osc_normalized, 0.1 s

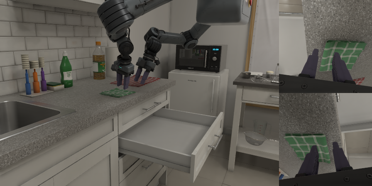R 419 23 983, 27 27 -93, -96 6 -26, 34. L 431 169 983, 24 -22 -94, 96 -7 26, 33. Base. Camera -233 1101 1220, 50 -83 -24, -85 -52 1

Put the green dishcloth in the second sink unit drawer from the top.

[0.012, 0.007, -0.018, 0.002, 0.014, -0.007, 0.28, 0.012, -0.006, -0.016, 0.003, 0.014, 0.000, 0.29, 0.000, 0.000, 0.000]
